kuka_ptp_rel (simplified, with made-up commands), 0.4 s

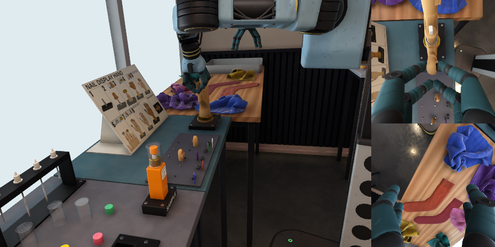R joints 95 74 -84 96 93 -101 -25, 462 -402 1118, 0 0 -100, 67 74 0, 112, tips 19 -66 131, 19 66 131, -19 66 131, -19 -66 131. L joints 98 46 -106 106 -81 60 -110, 474 96 1024, 7 -33 -94, -98 -22 1, 14, tips 19 14 131, 19 -17 131, -19 -6 128, -19 6 127. Torso joints 781. Base. Camera -27 976 1275, 51 -78 -36, -85 -52 -7

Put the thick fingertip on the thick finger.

R: PTP_REL {A1 -0.01, A2 -0.03, A3 -0.01, A4 -0.05, A5 -0.01, A6 0.01, A7 -0.02}
L: PTP_REL {A1 -0.67, A2 -0.83, A3 0.16, A4 -1.44, A5 1.18, A6 0.48, A7 -1.12}
L: GRIP(0.0)
L: SET_index({index_x 0.0, index_y -1.9, index_z 1.4})
L: SET_middle({middle_x 0.0, middle_y -1.0, middle_z 0.5})
L: SET_ring({ring_x 0.0, ring_y 1.0, ring_z 0.5})
